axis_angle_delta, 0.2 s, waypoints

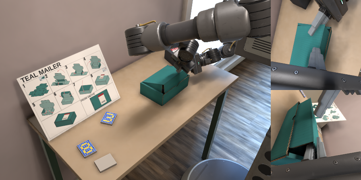R 455 -47 110, 49 85 -19, 35 1 94, 7. L 421 13 149, 36 -36 -86, -92 3 -39, 0. Camera -104 973 875, 51 -60 -62, -76 -65 0

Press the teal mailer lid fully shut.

right position: -0.1 0.0 -0.2; rotation: 0.57 0.76 0.33 0.5; gripper: 0.0
left position: 1.1 0.5 -0.6; rotation: -0.63 -0.16 0.76 0.1
